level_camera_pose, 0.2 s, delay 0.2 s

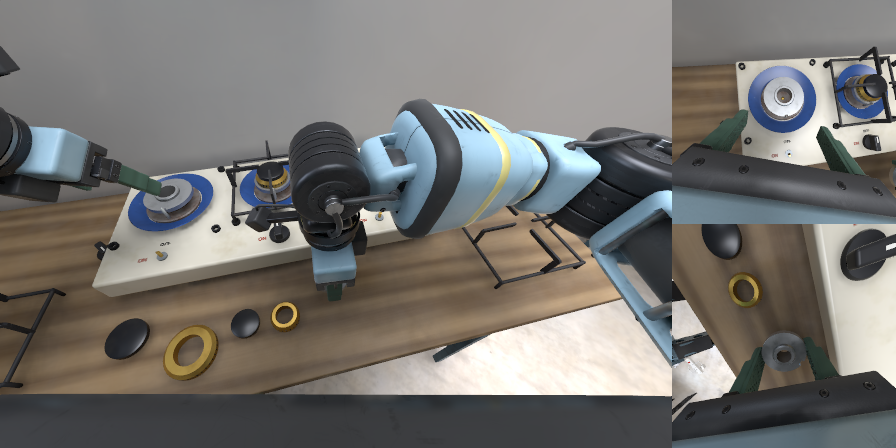R -7 361 178, 1 100 -1, -13 1 99, 54. L -318 247 266, 4 87 50, 100 1 -9, 96. Base. Head 0 52. Camera 418, 0 79 62, 100 0 0
R498590295501600499487501599054 L421562317504587550600501491096 B500500500 E500500

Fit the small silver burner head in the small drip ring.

R500581302500600499517501599042 E501500
